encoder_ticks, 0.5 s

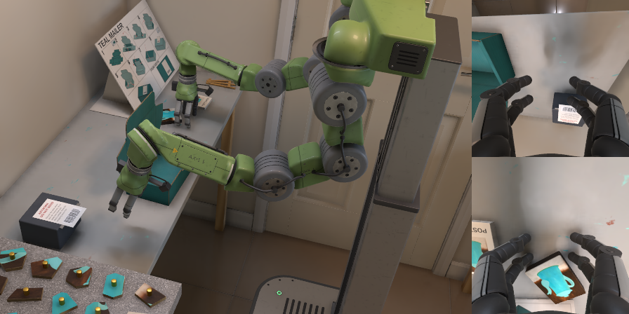R joints 13 20 28 48 39 -117 -66, 584 -310 15, 0 0 -100, -5 100 0, 61, tips 19 -38 146, 18 39 146, -18 38 146, -18 -38 147. L joints 15 -15 67 61 54 -120 -63, 551 268 125, 31 -15 -94, 5 99 -14, 59, tips 19 37 147, 18 -38 147, -18 -37 147, -18 38 146. Torso joints 732. Base. Camera 62 1290 1135, 16 -78 -61, -96 -26 7
2191,2276,2365,2590,2495,713,1293,61,19,-38,146,18,39,146,-18,38,146,-18,-38,147,2222,1875,2808,2740,2657,688,1331,59,19,37,147,18,-38,147,-18,-37,147,-18,38,146,732,0,0,2048

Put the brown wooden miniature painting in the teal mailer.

2191,2272,2397,2592,2521,668,1316,74,19,-43,146,18,44,147,-18,43,146,-18,-44,147,2222,1874,2808,2741,2658,688,1331,59,19,37,147,18,-37,147,-18,-38,147,-18,38,146,732,0,0,2048
